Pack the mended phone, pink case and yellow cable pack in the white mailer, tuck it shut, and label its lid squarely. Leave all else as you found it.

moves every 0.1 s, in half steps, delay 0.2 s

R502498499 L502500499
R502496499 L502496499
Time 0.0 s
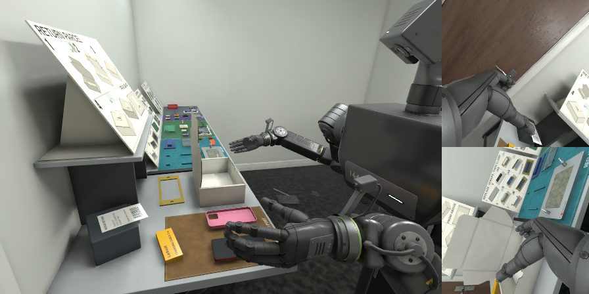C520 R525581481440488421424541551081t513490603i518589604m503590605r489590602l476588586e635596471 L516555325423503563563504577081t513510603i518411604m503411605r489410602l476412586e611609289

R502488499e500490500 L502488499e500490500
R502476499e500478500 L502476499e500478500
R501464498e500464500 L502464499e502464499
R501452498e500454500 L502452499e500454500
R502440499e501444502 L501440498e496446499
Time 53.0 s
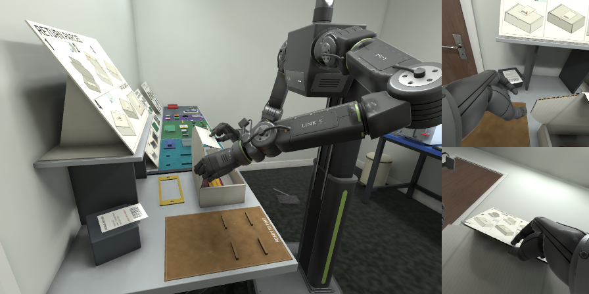C520 R496569453423523440475403495000t512534604i513552607m505538553r492536547l482535543e567564545 L493572395462571560585501553018t513482605i513439605m505464563r492466556l482467550e594513358

R512476503504498484500t502505498i501490497
R516458504506500473500t499500500i499500500
R516446504507500469500t499499500i499501500
R512440503507500469500t499497500i499502500e586514483
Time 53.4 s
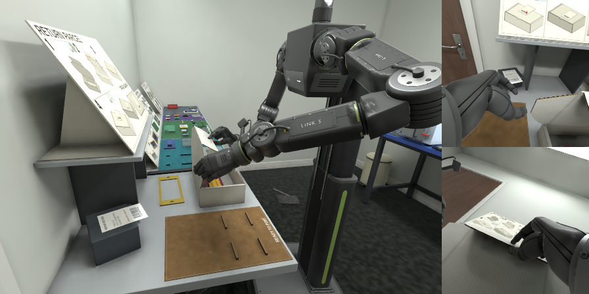C520 R496569453423522440476403495000t513534603i514552607m505538553r492536547l482535543e568564546 L493572395462571560585501553018t513482605i513439605m505464563r492466556l482467550e594513358

R514438503507500469500t500496500i500502500e602514458
R517440506507500471500t500496500i500502499e615510436
R527440516504500472500t500491501i500506499m500499504r500499503l500500502e602502448
R544442533501500469500t500488501i500508498l500499503
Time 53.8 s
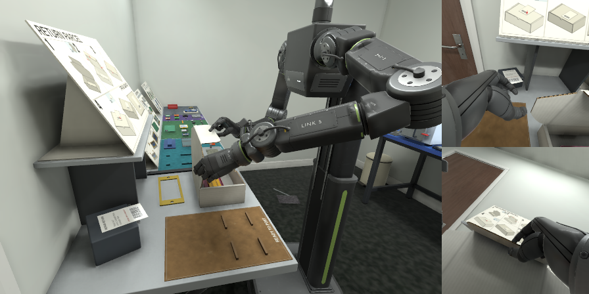C520 R498560453428538442459409491003t512531603i513557607m505538553r492536547l482535543e583566541 L493572395462570560585501553018t513482605i513439605m505464563r492466556l482467550e594513358

R549456554499500461500i500504499m500499506r500497504l500498505
R524488583493502449500t501494500m500500505r500499504
R490518606489504440500i500498500m500500505l500500502
R462534623486506437500r500501503l500500501
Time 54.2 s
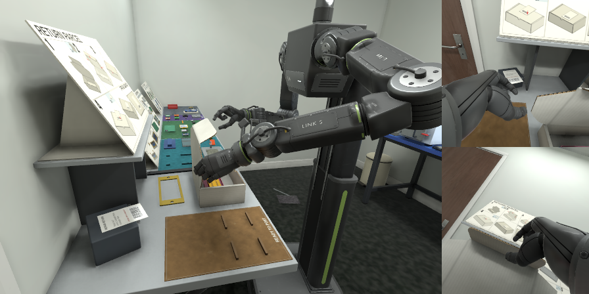C520 R503552459436551442443418491017t512520604i513563605m505536558r492534551l482533547e587565548 L493572395462570560585501553018t513482605i513439605m505464563r492466556l482467550e594513358

R445538625484508437500t500499500r500500502l500500501
R435540623482508436500r500500502l501499502e431452613
R427542615482510436500e423444601
R413544601483510439500e413442583
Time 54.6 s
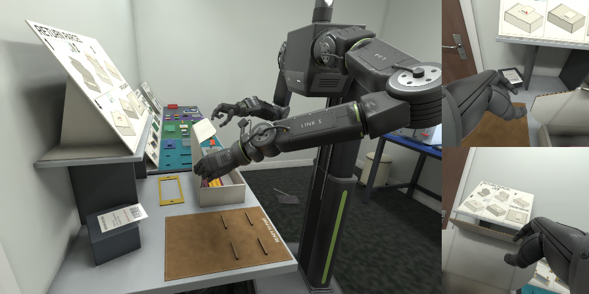C520 R498558477455565439418442499018t513519604i513561605m505536562r492534554l482533549e579560566 L493572395462570560585501553018t513482605i513439605m505464563r492466556l482467550e594513358

R403546584483510441500e408444559
R396544569484510443500e403450537
R400542553485510447500e407454520
R415534540487508456500
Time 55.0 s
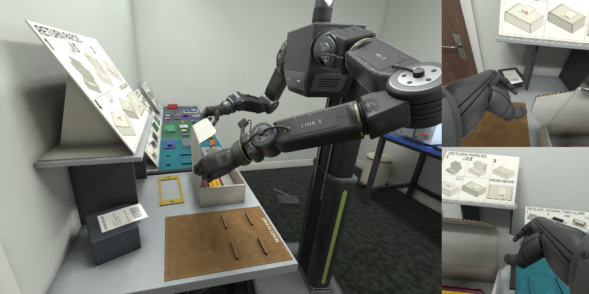C520 R484566492475571434404473507018t513518604i513561605m505536562r492534555l482532550e564551577 L493572395462571560585501553018t513482605i513439605m505464563r492466556l482467550e594513358

R436524530489506467500
R463514520494504480500
R483504511
hold
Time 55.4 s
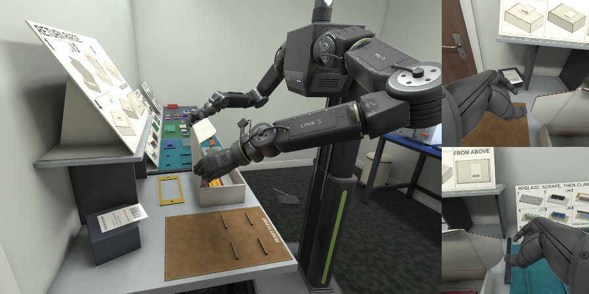C520 R471572498489571430401497512018t513518604i513561605m505536562r492534555l482532550e554546578 L493572395462571560585501553018t513482605i513439605m505464563r492466556l482467550e595513358

hold
hold
hold
hold
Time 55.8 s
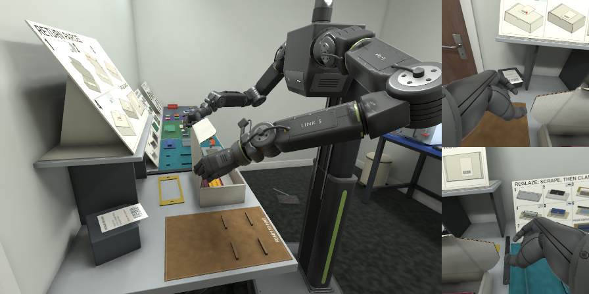C520 R470572498490571430401499513018t513518604i513561605m505536562r492534555l482532550e553546578 L493572395462571560585501553018t513482605i513439605m505464563r492466556l482467550e595513358

hold
R502498500
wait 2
R505500487 L500498516500498500500
R507500471 L497498530
R510500455 L496498546
R512500447 L494500552
